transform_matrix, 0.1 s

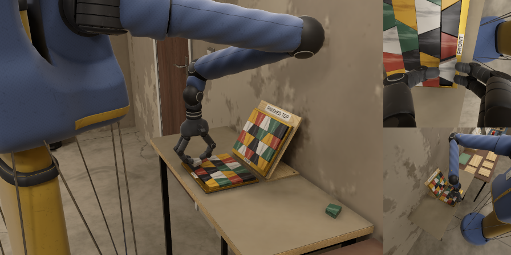R 472 -99 50, 1 0 -100, -94 34 -1, 29, tips 0 -27 159, 15 25 161, -15 25 160. Base. Camera -412 -1162 669, 60 73 -33, 76 -64 -4
matrix: -0.337 -0.942 0.007 0.472 -0.942 0.337 -0.002 -0.099 -0.001 -0.007 -1.000 0.050; gripper: 0.029; thumb: 0.000 -0.027 0.159; index: 0.015 0.025 0.161; middle: -0.015 0.025 0.160
base: 0.000 0.000 0.000

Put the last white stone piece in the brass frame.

matrix: -0.338 -0.941 0.003 0.471 -0.941 0.338 -0.003 -0.100 0.001 -0.004 -1.000 0.045; gripper: 0.015; thumb: 0.000 -0.020 0.156; index: 0.015 0.020 0.158; middle: -0.015 0.021 0.159
